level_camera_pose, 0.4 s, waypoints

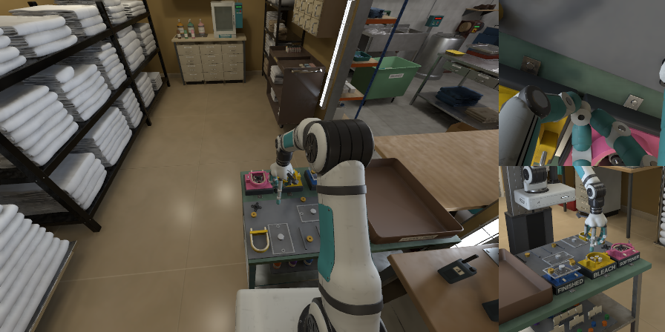R 146 724 612, 0 100 -2, -89 1 45, 15, tips 0 -15 147, 105 -34 136, 9 12 147, -10 13 146, -108 -35 134. Base. Camera 1673, 0 70 72, 100 0 0
R536681403500600498411501545015t500500500i500500500m500500500r500500500l500500500 B500500500

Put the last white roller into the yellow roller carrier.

R551679422501600498409502542000t500502498i504499496m498498499r501498499l500500499
